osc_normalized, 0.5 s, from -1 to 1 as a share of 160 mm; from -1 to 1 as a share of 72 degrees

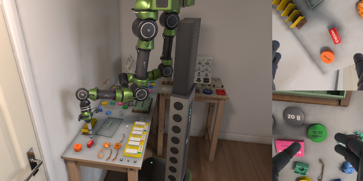R 386 -67 77, 0 0 -100, -42 91 0, 60, tips 0 -39 145, 12 38 146, -12 38 146. L 370 467 143, 30 -16 -94, -82 45 -34, 126, tips 0 75 145, 12 -74 147, -12 -74 147. Base. Camera -384 1289 893, 40 -81 -42, -90 -44 -1

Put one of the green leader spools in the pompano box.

[0.004, -0.002, -0.207, 0.003, -0.005, -0.130, 0.04, 0.000, 0.000, 0.000, 0.000, 0.000, 0.000, 0.000, 0.000, 0.000, 0.000, 0.000, 0.000, 0.000, 0.000, 0.000, -1.00, 0.000, 0.000, 0.000, 0.000, 0.000, 0.000, 0.000, 0.000, 0.000, 0.000, 0.000, 0.000]
